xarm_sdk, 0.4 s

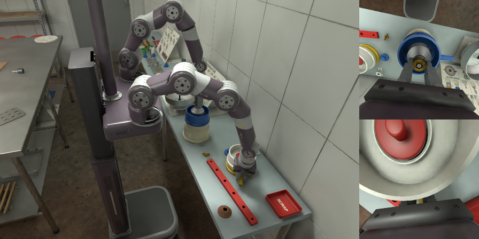R 467 -332 818, 6 14 -99, 89 -46 -1, 19. L 383 48 1026, 1 -1 -100, 0 100 -1, 31. Base. Camera -42 -945 1688, 25 77 -58, 95 -30 1
right.set_servo_cartesian([467.3, -332.0, 818.3, -179.3, -8.5, 62.5])
right.set_gripper_position(173)
left.set_servo_cartesian([383.4, 48.4, 1025.8, -179.6, 0.4, 179.7])
left.set_gripper_position(282)
base.move(0.0, 0.0, 0.0)

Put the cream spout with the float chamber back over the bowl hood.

right.set_servo_cartesian([467.2, -331.9, 818.3, -179.4, -8.5, 62.5])
right.set_gripper_position(0)
left.set_servo_cartesian([382.5, 49.4, 1026.0, -180.4, 0.0, 129.8])
left.set_gripper_position(182)
base.move(-0.1, 0.0, 0.0)
